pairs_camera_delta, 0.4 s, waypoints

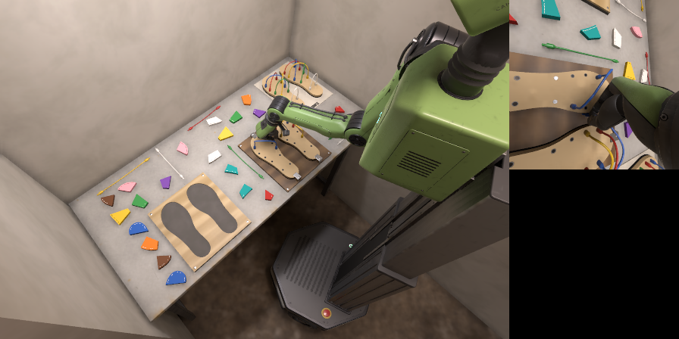R 76 -130 1292, 43 21 88, -89 24 38, 0, tips 15 38 124, 16 53 126, 7 43 71, -10 40 62. Base. Camera 1105, 1 -49 -87

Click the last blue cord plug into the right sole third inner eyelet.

position x=+0 y=+0 z=-1 rotation rx=-0.3 ry=-0.1 rz=+0.0 grip=+11 thumb thumb_x=+0 thumb_y=-10 thumb_z=+0 index index_x=-1 index_y=+12 index_z=+0 middle middle_x=-1 middle_y=+0 middle_z=+3 ring ring_x=+0 ring_y=+0 ring_z=+4 | base forward=+0 left=+0 turn_left=-0.1
